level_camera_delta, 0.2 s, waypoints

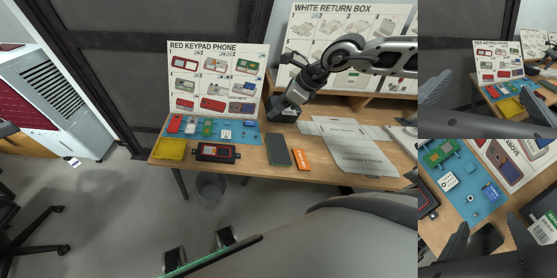R 227 301 391, -27 92 29, 53 -11 84, 59. L -392 162 198, 56 7 82, 81 13 -57, 110. Base. Camera 1247, 0 77 64, 100 0 0

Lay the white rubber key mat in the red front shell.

R498517495496499505500 L500500500 B500500500
